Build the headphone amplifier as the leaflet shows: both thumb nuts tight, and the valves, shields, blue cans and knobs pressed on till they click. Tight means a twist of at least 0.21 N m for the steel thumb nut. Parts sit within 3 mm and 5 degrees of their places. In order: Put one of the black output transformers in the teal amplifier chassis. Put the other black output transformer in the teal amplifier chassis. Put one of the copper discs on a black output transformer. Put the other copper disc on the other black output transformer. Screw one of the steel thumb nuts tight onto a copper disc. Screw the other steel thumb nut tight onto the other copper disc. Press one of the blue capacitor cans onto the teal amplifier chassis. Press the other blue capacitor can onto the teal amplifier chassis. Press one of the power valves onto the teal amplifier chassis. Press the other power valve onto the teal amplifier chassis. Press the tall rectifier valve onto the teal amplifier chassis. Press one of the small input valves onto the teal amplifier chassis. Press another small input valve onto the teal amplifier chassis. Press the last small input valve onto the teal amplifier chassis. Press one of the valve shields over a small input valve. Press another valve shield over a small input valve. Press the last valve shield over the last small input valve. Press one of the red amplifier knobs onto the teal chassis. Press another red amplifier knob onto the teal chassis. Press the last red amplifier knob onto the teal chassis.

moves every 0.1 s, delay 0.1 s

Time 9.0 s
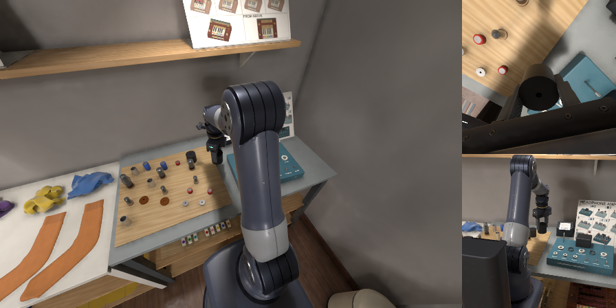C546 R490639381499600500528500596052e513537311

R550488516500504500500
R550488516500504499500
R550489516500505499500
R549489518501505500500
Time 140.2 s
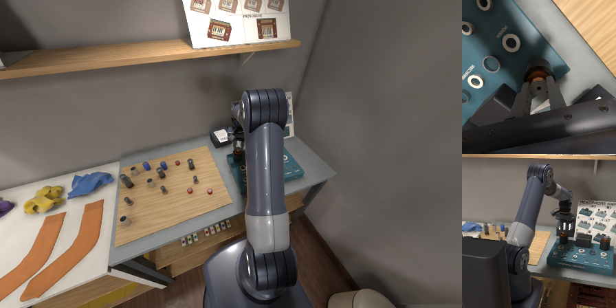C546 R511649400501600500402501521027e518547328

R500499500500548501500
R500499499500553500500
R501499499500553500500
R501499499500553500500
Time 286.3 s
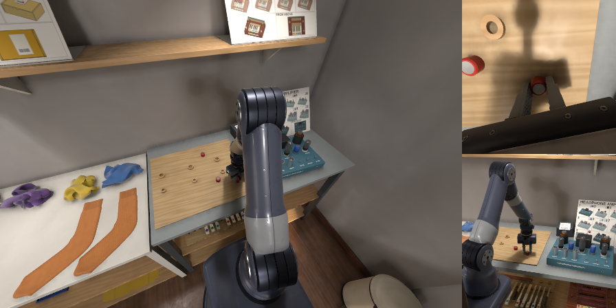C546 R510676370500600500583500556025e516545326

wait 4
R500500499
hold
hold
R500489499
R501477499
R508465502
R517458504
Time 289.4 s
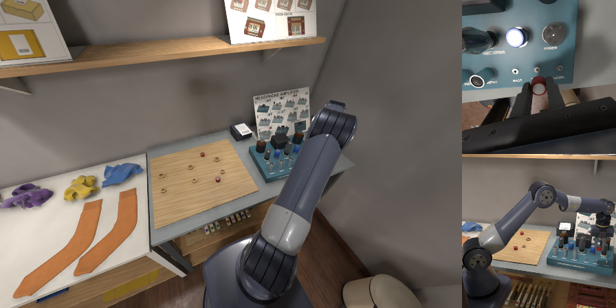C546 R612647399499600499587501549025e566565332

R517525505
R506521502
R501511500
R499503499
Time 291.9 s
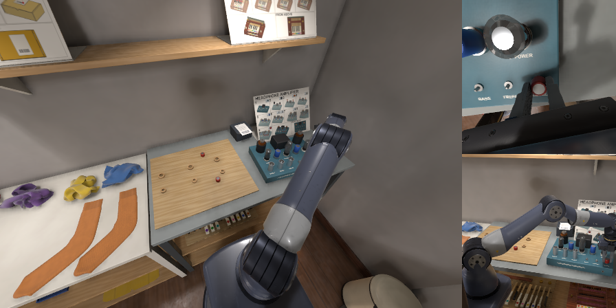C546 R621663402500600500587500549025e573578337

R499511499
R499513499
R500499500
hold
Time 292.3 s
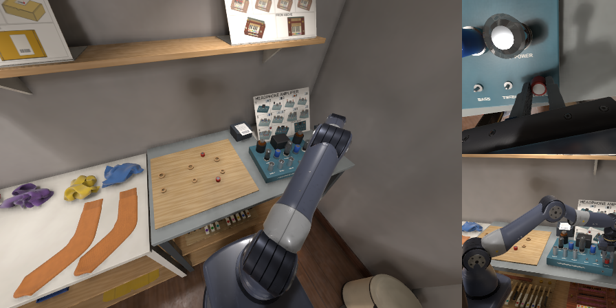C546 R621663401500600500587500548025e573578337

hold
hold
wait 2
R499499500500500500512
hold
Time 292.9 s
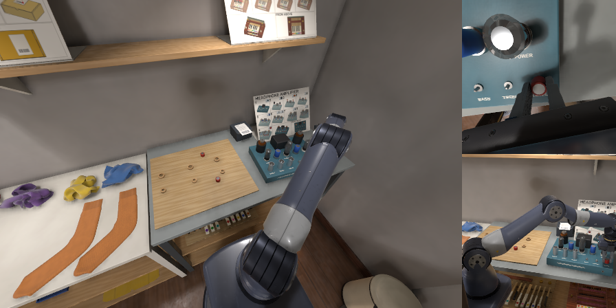C546 R621663401500600500588500548030e573578337

hold
hold
R500494499
R500484499
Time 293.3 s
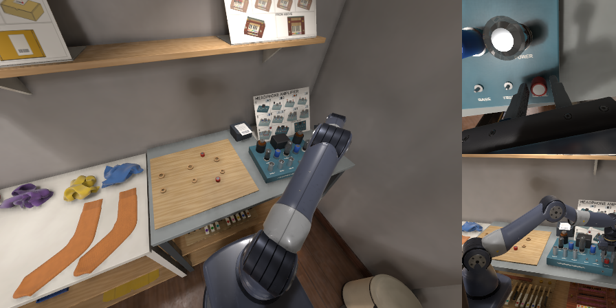C546 R621663401500600500587500548037e573578337

R498471498
R496459498
R490452498
R482451498
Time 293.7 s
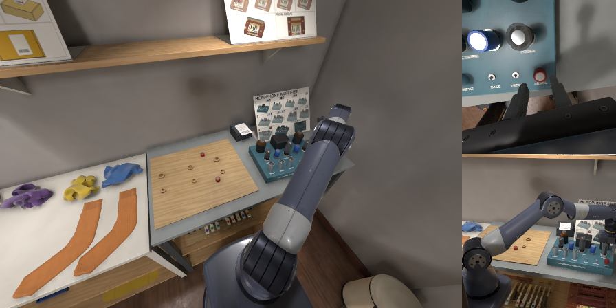C546 R619647401500600500588500548037e570571334

R471456496500499500507
R461466495
R453479494
R449492494
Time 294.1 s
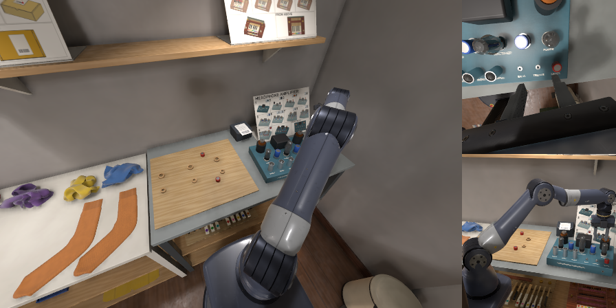C546 R603632400501600500587500549044e559557329

R446501494500499501500
R446506496
R446508498499499500500
R446508500
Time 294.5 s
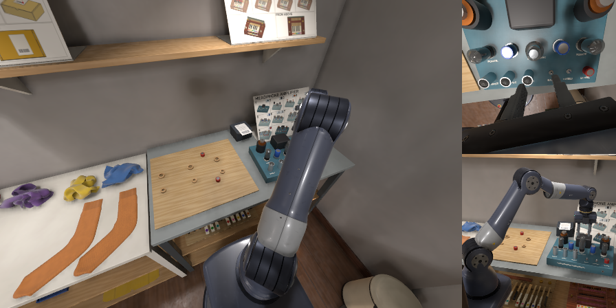C546 R580634398500600500586500550044e548548325

R447508502500499501500
R447509504
R447509505500499500500
R448508506500499500500
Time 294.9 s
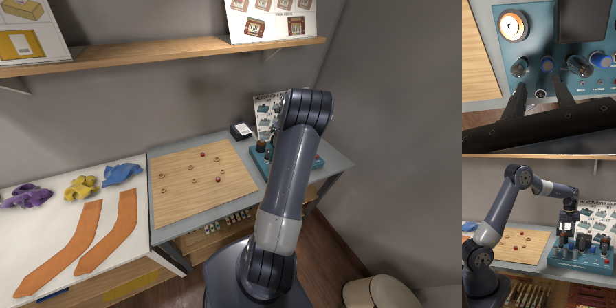C546 R556638400501600499586500551044e538546325

R448508506
R447509507500499501500
R447509508
R447509508
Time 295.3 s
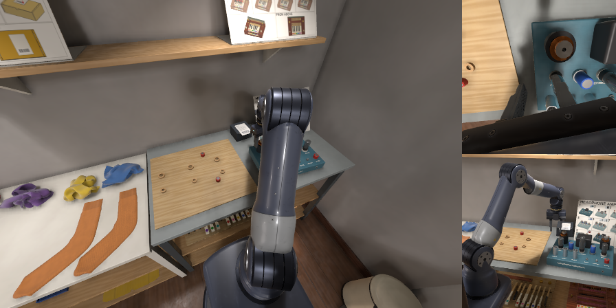C546 R533642404500600499585500552044e528547328

R448508508500499500500
R448508509
R448508509501499501500
R448509509
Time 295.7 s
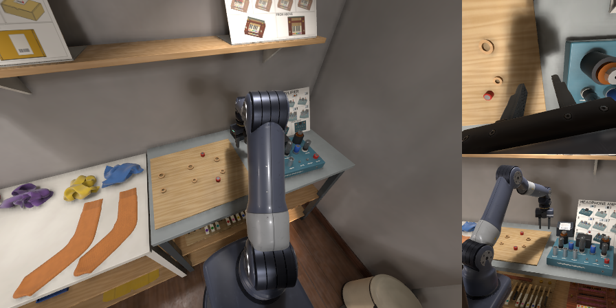C546 R510646408501600499585500553044e518551332

R448509509500499501500
R448509509
R448508509500499500500
R448508508
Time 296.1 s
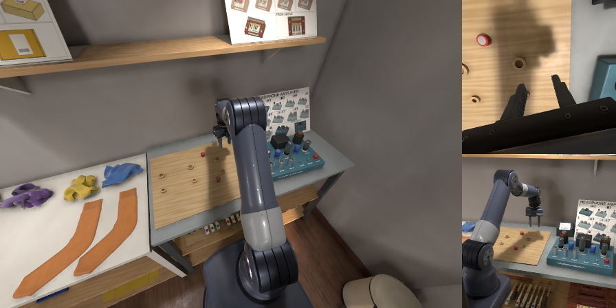C546 R487650412501600499584500554044e507558337

R449510508501499501500
R450513508
R454518508500499501500
R461524507500499500500
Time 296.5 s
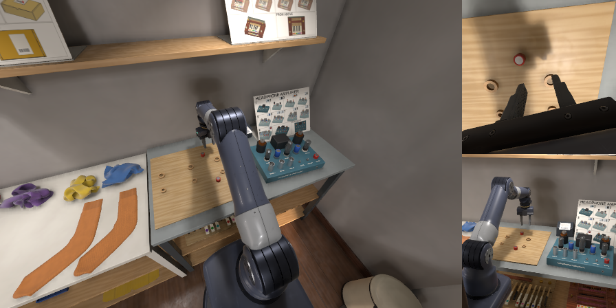C546 R465656416500600499583500555044e495570342

R473526505
R488523502
R497515500
R500506499
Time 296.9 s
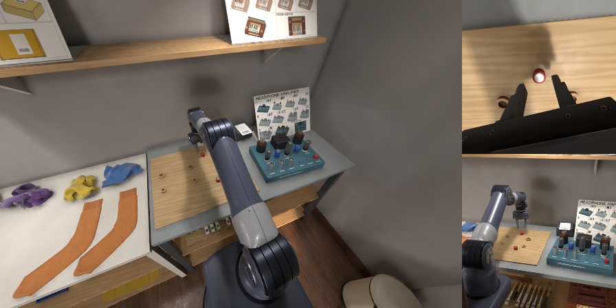C546 R458666418501600499583500556044e490579345

hold
hold
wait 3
R502499500
R503499500
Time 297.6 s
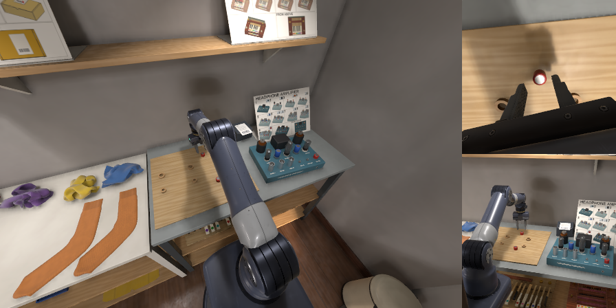C546 R458667417500600500583500556044e490579345

hold
hold
hold
R501508498
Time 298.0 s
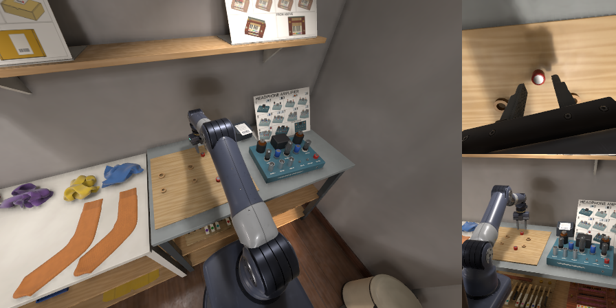C546 R458667418500600500583500556044e491579345

R501516498
R500519498
R500516499
R501511499
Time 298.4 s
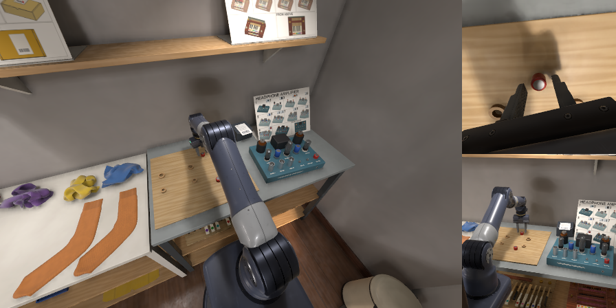C546 R458674417500600500583500556044e490582346

R501505499
R501501499
hold
R501499500500500500470
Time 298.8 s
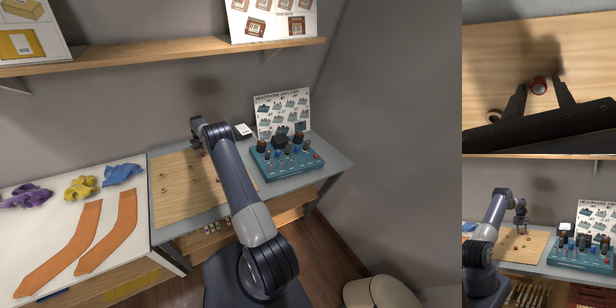C546 R458676417500600500583500556044e490582347

hold
hold
hold
hold
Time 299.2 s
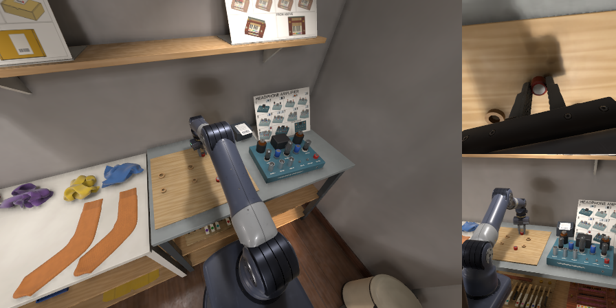C546 R458676417501600499583500556025e490583347

hold
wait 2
R501490499
R504479498
R517472497
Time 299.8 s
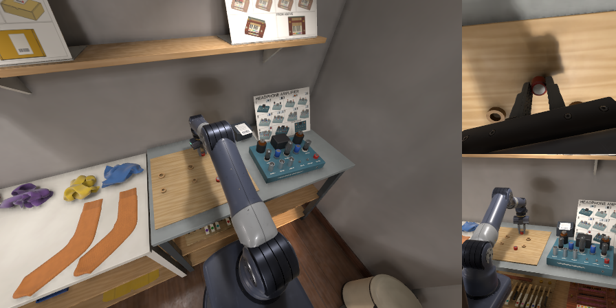C546 R459671417500600500583500556025e491580346

R532472496
R544475494
R549480493500501500500
R552483493
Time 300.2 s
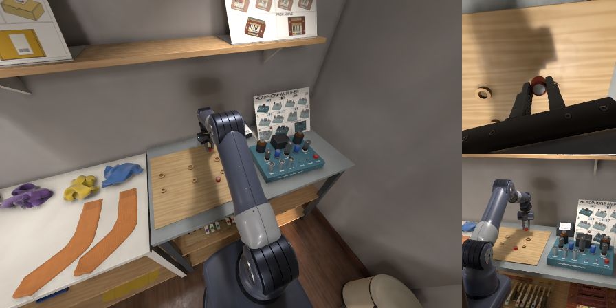C546 R473662415500600500583500556025e497570343

R552484493500501500500
R552484493
R551484493500501499500
R551484493
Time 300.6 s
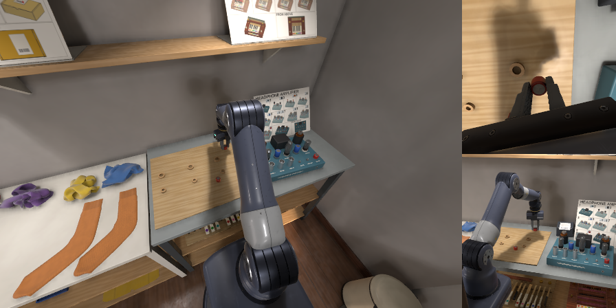C546 R498654412500600500584500554025e512557338

R552484493499501500500
R552484492
R551484492500501500500
R551483493
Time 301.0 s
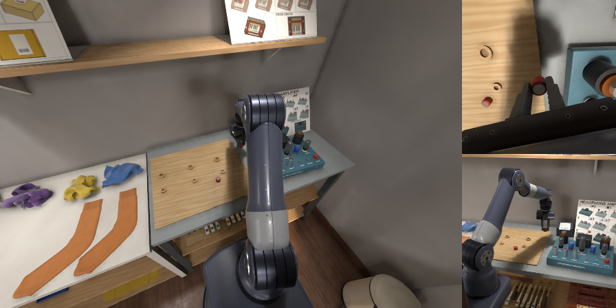C546 R521648409499600499585501553025e523552333

R551483493500501499500
R552485492500502499500
R552485492
R551485493
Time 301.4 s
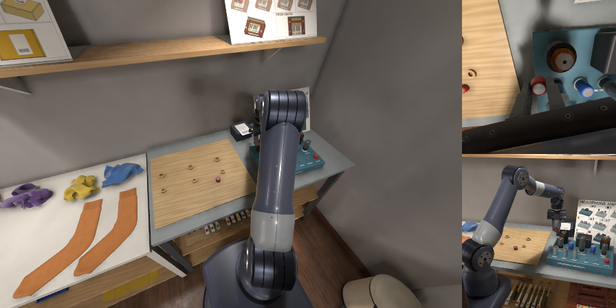C546 R543641406500600500586500552025e533548329

R551486493
R552488493500501499500
R552489492
R552491493500501500500
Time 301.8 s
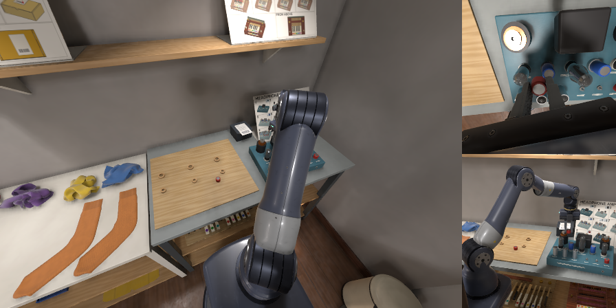C546 R563636404500600500586500551025e540548328

R553494492500501500500
R553499492
R552502493500501499500
R548507494
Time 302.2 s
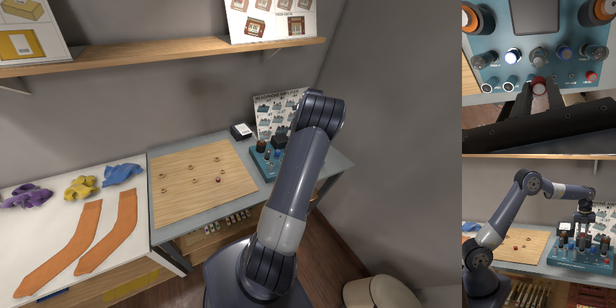C546 R589635400500600499587500550025e553552328

R543513494500501500500
R536521494
R529528495500501499500
R520534497
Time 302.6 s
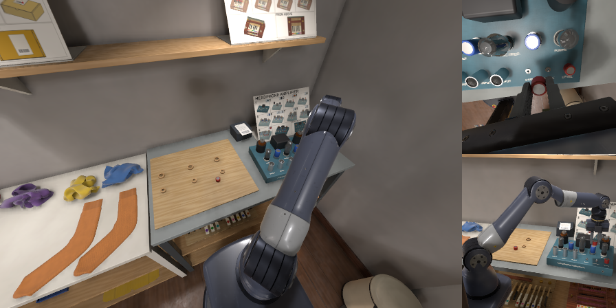C546 R605644398500600499587501549025e562560330

R511536498
R505531499
R501523499
R500512499
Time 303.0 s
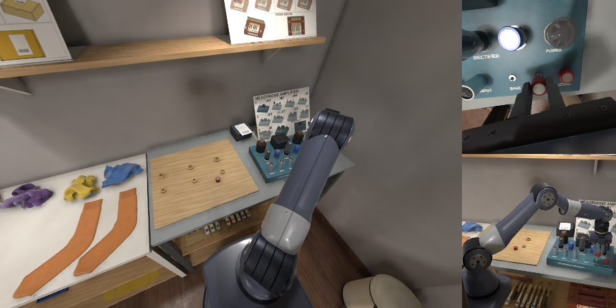C546 R609658398500600499587500548025e565566333

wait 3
R499499499
hold
R498499499
R497499499
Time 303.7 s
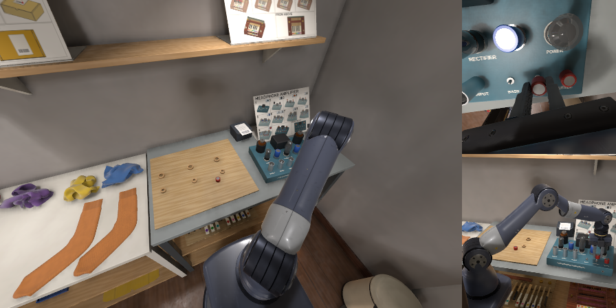C546 R609659398500600499588500548025e565566333

R498499499
hold
hold
R500500499
R500502499
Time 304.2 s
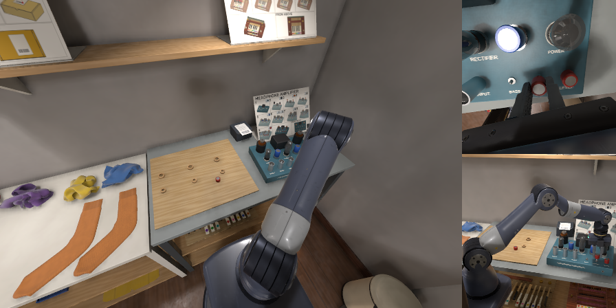C546 R608659398500600499588500548025e565566333

R500504499
R500505499
R500505499
R499505499
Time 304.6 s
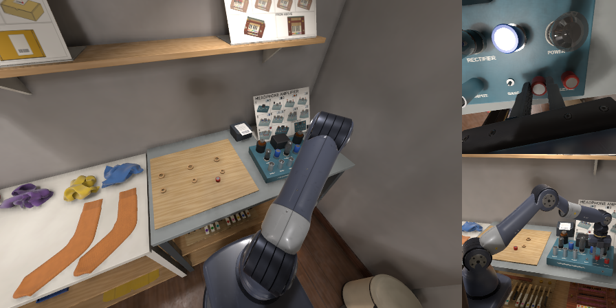C546 R608661397500600499588500548025e566567334

R499505499
R499505499
R500505499
R500505499
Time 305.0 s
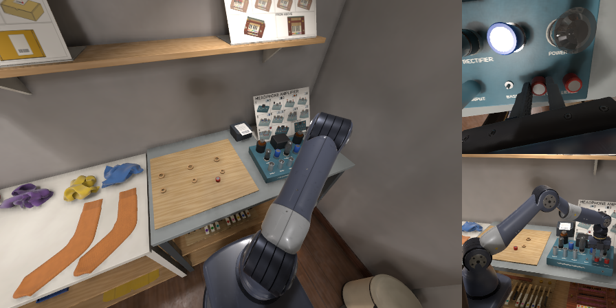C546 R608663397500600499588500548025e566567334

R500507499
R500509499
R500512499
R500499500500500500500
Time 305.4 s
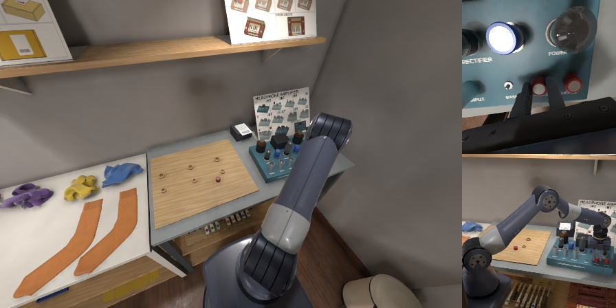C546 R609663398500600500588500548025e566568335

hold
hold
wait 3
R500499499500500500512
hold
